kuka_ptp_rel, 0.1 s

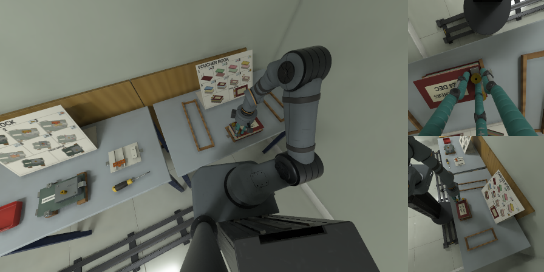R joints 79 -90 35 124 -7 24 -38, 393 -101 83, 0 0 -100, -67 74 0, 33. Torso joints 772. Base. Camera 4 161 807, 47 -6 -88, -13 -99 0

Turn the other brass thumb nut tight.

PTP_REL {A1 0.57, A2 -0.57, A3 0.07, A4 0.16, A5 0.01, A6 -0.55, A7 -11.65}
SET_torso({t1 1.1})
